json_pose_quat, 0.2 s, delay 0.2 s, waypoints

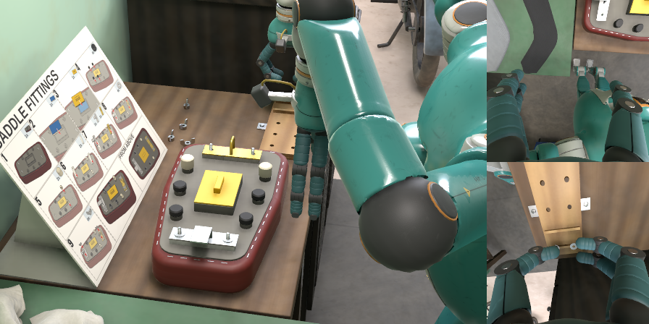R 409 -379 91, 0 -1 -100, 100 -7 0, 22, tips 0 -20 129, 12 19 131, -12 19 131. L 300 250 291, 0 0 -100, 0 -100 0, 126, tips 0 75 145, 12 -74 147, -12 -74 147. Base. Camera 239 1149 912, 14 -82 -56, -98 -18 1
{"right": {"position": [0.409, -0.379, 0.091], "rotation": [0.003, 0.733, 0.680, -0.001], "gripper": 0.022, "thumb": [0.000, -0.020, 0.129], "index": [0.012, 0.019, 0.131], "middle": [-0.012, 0.019, 0.131]}, "left": {"position": [0.300, 0.250, 0.291], "rotation": [0.001, 1.000, 0.000, 0.001], "gripper": 0.126, "thumb": [0.000, 0.075, 0.145], "index": [0.012, -0.074, 0.147], "middle": [-0.012, -0.074, 0.147]}, "base": [0.000, 0.000, 0.000]}

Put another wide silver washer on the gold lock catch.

{"right": {"position": [0.416, -0.417, 0.067], "rotation": [0.006, 0.715, 0.699, -0.004], "gripper": 0.023}, "left": {"position": [0.301, 0.250, 0.291], "rotation": [0.000, 1.000, 0.001, 0.000]}}
